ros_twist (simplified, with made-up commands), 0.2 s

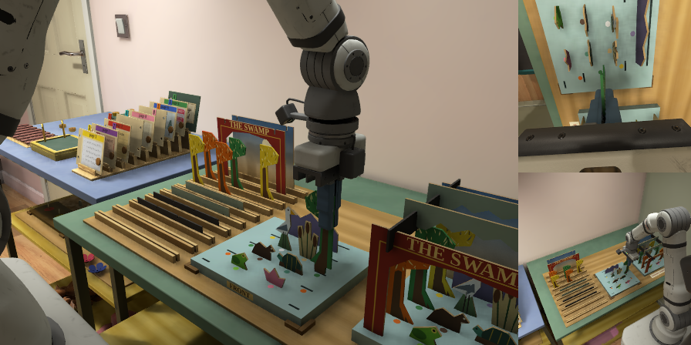R 509 -76 123, 1 0 -100, 100 3 1, 3. Base. Camera 21 -421 411, 67 66 -34, 70 -71 -1

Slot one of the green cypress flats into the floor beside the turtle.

twist: {linear: {x: 0.004, y: 0.003, z: -0.019}, angular: {x: 0.00, y: 0.00, z: 0.00}}
gripper: {position: 0.000}
cmd_vel: {linear: {x: 0.000, y: 0.000}, angular: {z: 0.00}}
